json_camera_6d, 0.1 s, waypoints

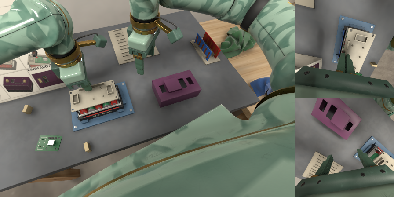R -6 -120 459, 0 47 88, -37 82 -43, 76. L -188 -39 446, 0 48 88, 32 83 -45, 3. Base. Head -29 62. Camera 472, 0 -47 -88
{"right": {"position": [-0.006, -0.120, 0.459], "rotation": [0.927, 0.328, -0.180, -0.374, 0.820, -0.433], "gripper": 0.076}, "left": {"position": [-0.188, -0.039, 0.446], "rotation": [0.948, -0.282, 0.150, 0.320, 0.833, -0.451], "gripper": 0.003}, "base": [0.000, 0.000, 0.000], "head": [-0.501, 1.083]}

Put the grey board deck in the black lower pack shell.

{"right": {"position": [-0.007, -0.120, 0.459], "rotation": [0.930, 0.325, -0.174, -0.368, 0.822, -0.435], "gripper": 0.076}, "left": {"position": [-0.186, -0.036, 0.458], "rotation": [0.947, -0.284, 0.148, 0.320, 0.833, -0.451], "gripper": 0.000}, "base": [0.000, 0.000, 0.000], "head": [-0.492, 1.078]}
